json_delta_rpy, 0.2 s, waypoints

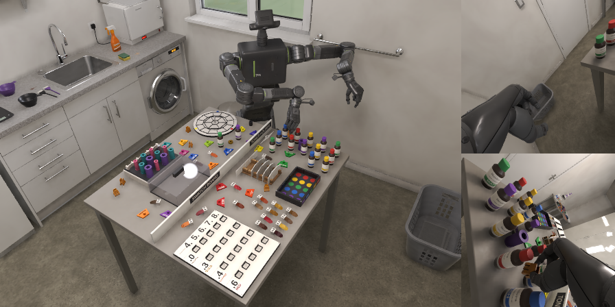R 466 63 85, 9 -37 -92, 99 -8 12, 5, tips 15 32 124, 16 59 125, 6 45 63, -10 42 56, -22 41 51. L 378 459 155, 0 -1 -100, -88 -48 0, 19, tips 15 -23 124, 15 -71 126, 6 -44 74, -10 -40 66, -22 -39 60. Base. Camera 2080 -460 1313, -77 8 -63, 15 99 -6

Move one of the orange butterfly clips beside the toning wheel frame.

{"right": {"position": {"x": -4.5, "y": -16.8, "z": 48.1}, "rotation": {"roll": -0.1, "pitch": 0.0, "yaw": -1.5}, "grip": 0.00, "thumb": {"thumb_x": 0.5, "thumb_y": 10.3, "thumb_z": -3.0}, "index": {"index_x": 1.2, "index_y": -10.4, "index_z": -3.4}, "middle": {"middle_x": -0.1, "middle_y": 0.0, "middle_z": -0.2}, "ring": {"ring_x": 0.0, "ring_y": 2.0, "ring_z": -1.0}, "little": {"little_x": 0.3, "little_y": 0.2, "little_z": -0.3}}, "left": {"position": {"x": -0.2, "y": -0.1, "z": 0.1}, "thumb": {"thumb_x": 0.1, "thumb_y": 0.1, "thumb_z": 0.0}, "index": {"index_x": -0.1, "index_y": -0.2, "index_z": 0.0}, "middle": {"middle_x": 0.0, "middle_y": 0.1, "middle_z": 0.3}, "ring": {"ring_x": 0.0, "ring_y": 0.0, "ring_z": 0.1}, "little": {"little_x": 0.2, "little_y": 0.0, "little_z": 0.2}}, "base": {"forward": 0.0, "left": 0.1, "turn_left": 0.0}}
